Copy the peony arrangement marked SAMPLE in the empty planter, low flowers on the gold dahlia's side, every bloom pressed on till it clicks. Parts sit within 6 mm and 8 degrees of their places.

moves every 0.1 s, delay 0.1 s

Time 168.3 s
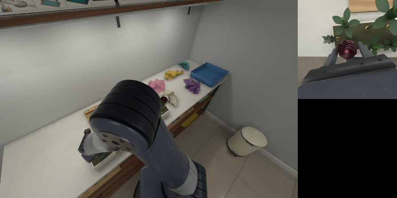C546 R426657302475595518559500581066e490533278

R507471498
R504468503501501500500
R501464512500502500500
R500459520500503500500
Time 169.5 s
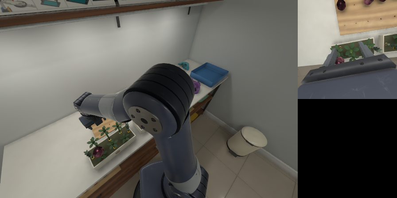C546 R425629333478595521569500572070e501529284

R497527544501503501500
R497527542500503501500
R497527542500503500500
R497527542
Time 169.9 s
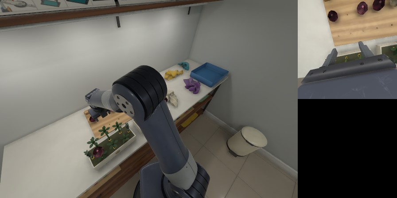C546 R423641352479595522573501569070e492537297

R497528542501502500500
R497528541
R496528542
R497528542501501501500
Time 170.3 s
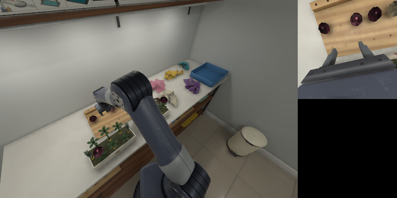C546 R421652369480595522574500567070e485549310

R497527540
R497525538
R497520531
R498514522500501500500
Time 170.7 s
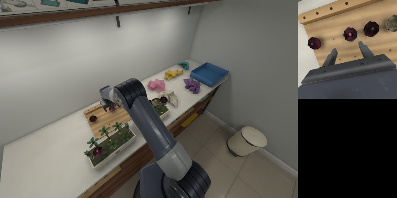C546 R419666389480595523575500566070e480565322

R500507511
hold
R500499499
hold
